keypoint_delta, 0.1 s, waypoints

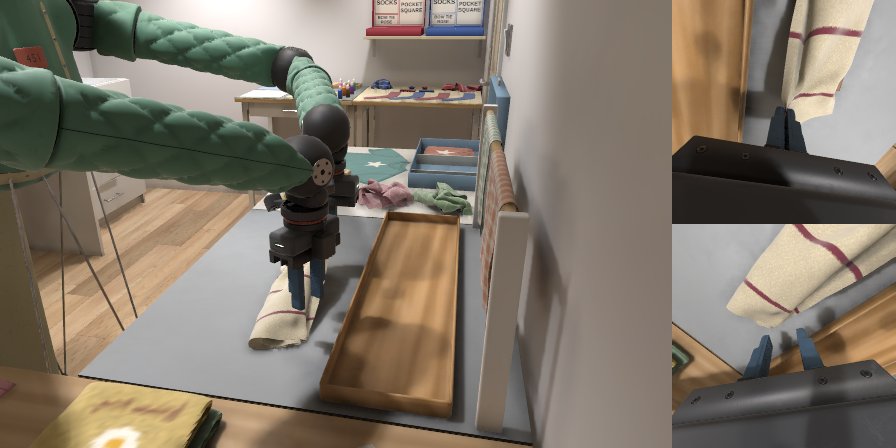R -49 419 734, 0 100 0, 61 0 80, 35. L -19 411 940, 1 100 0, -98 1 22, 2. Base. Camera 494, 0 38 93, 100 1 0

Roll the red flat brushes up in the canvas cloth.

R497491500486499505515499497 L488481506503501499494501501 B500500500
